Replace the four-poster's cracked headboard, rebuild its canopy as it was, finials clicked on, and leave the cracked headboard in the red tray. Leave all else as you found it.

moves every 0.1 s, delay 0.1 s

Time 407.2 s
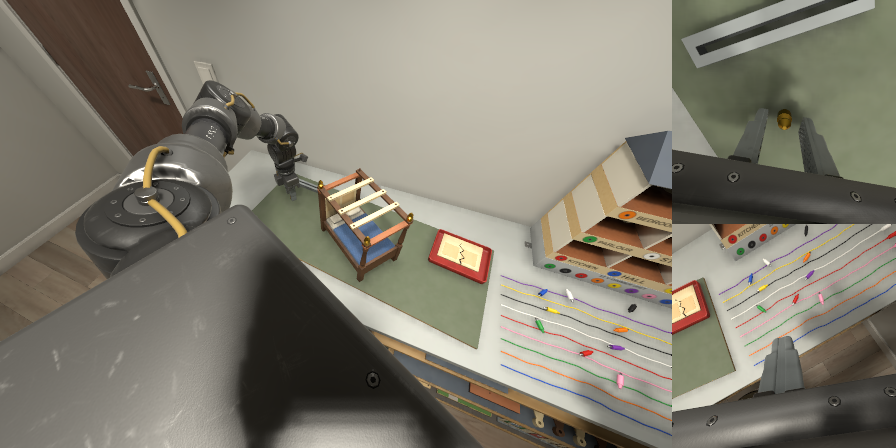C553 R636613249537582544576501435000e640529171 L455679416500600500553500415035e438569370 E546553

L500500500
hold
hold
hold
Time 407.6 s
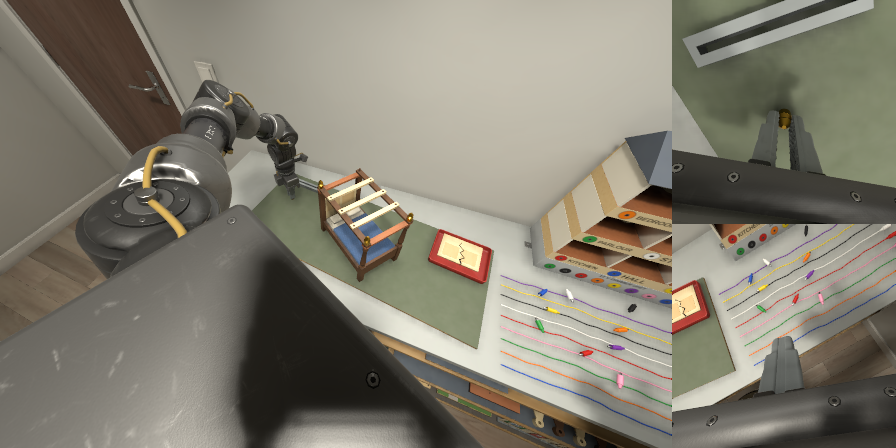C553 R636613249537582544576501435000e640529171 L455679416500600501553501415013e438569370 E546553

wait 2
L500498500
L501494500
L504486499
L509478497
L519467494
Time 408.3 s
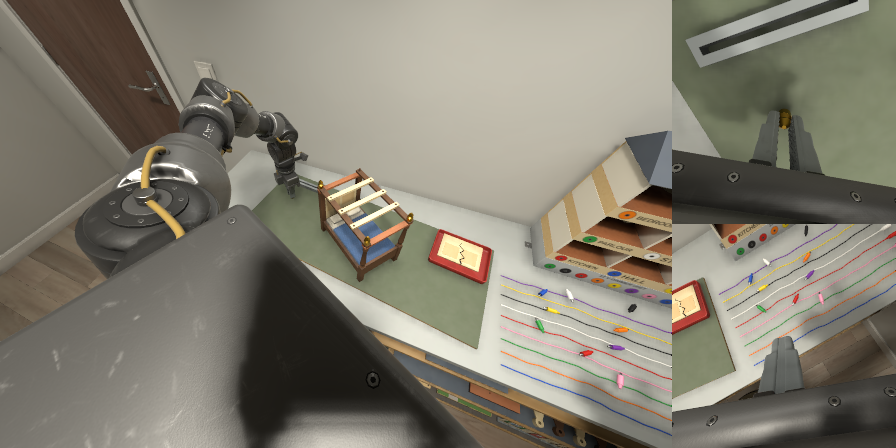C553 R636613249537582544576501435000e640529171 L455677415500600501553501415013e437567370 E546553

L529460490
L535455488
L536455488
L537455488499500500500
